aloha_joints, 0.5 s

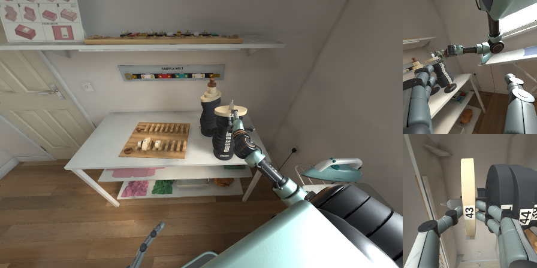R joints -6 35 118 -33 -43 -117, 589 -444 365, 92 -40 -2, -2 0 -100, 19, tips 0 -19 145, 12 17 147, -12 17 147. L joints -50 6 138 -82 77 154, 195 17 309, 15 -99 5, -90 -16 -40, 126, tips 0 75 145, 12 -74 147, -12 -74 147. Torso joints 797. Base. Head -26 43. Camera 126 -37 784, 66 -32 -68, -44 -90 0
[-0.867, 0.106, 2.405, -1.438, 1.346, 2.683, 1.00, 0.000, 0.075, 0.145, 0.012, -0.074, 0.147, -0.012, -0.074, 0.147, -0.107, 0.603, 2.062, -0.581, -0.753, -2.040, 0.15, 0.000, -0.019, 0.145, 0.012, 0.017, 0.147, -0.012, 0.017, 0.147, 0.797, 0.000, 0.000, 0.000, -0.451, 0.752]

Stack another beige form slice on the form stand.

[-0.867, 0.106, 2.405, -1.438, 1.347, 2.683, 1.00, 0.000, 0.075, 0.145, 0.012, -0.074, 0.147, -0.012, -0.074, 0.147, -0.184, 0.587, 2.098, -0.662, -0.747, -1.979, 0.20, 0.000, -0.021, 0.145, 0.012, 0.021, 0.147, -0.012, 0.021, 0.147, 0.797, 0.000, 0.000, 0.000, -0.450, 0.752]
